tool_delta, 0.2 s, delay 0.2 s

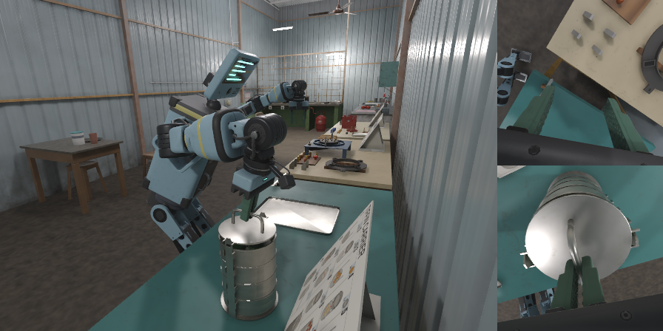R -12 292 589, -21 97 15, -55 1 -84, 7. L 294 216 1655, 0 100 0, 100 0 -7, 62. Base. Camera 534, -1 28 96, 100 3 0

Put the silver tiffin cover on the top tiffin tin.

R504499514500500500493 L500500500 B500500500
